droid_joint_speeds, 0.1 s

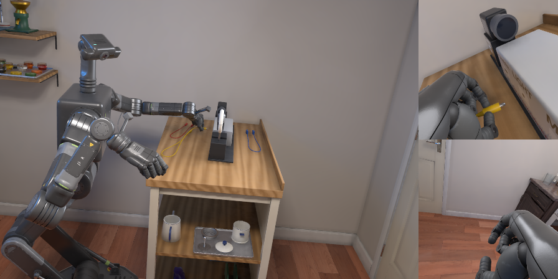R joints -19 55 74 139 74 -97 47, 285 -444 245, 36 22 -91, 83 -52 20, 11, tips 18 28 106, 18 66 108, 6 43 75, -10 40 66, -21 39 59. L joints 42 59 -36 84 16 -80 99, 544 581 50, 35 15 -92, -16 -96 -22, 0, tips 18 -36 106, 18 -57 108, 6 -45 63, -10 -42 56, -22 -42 51. Torso joints 308. Base. Camera 286 -1594 812, 13 93 -35, 99 -10 9

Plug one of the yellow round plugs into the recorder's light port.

[0.00, 0.00, 0.00, 0.00, 0.00, 0.00, 0.00, 0.88, 0.000, 0.000, 0.000, 0.000, 0.000, 0.000, 0.000, 0.000, 0.000, 0.000, 0.000, 0.000, 0.000, 0.000, 0.000, 0.22, -0.23, -0.05, -0.30, -0.12, -0.05, -0.11, 1.00, 0.000, 0.000, 0.000, 0.000, 0.000, 0.000, 0.000, 0.000, 0.000, 0.000, 0.000, 0.000, 0.000, 0.000, 0.000, 0.000, 0.000, 0.000, 0.00]
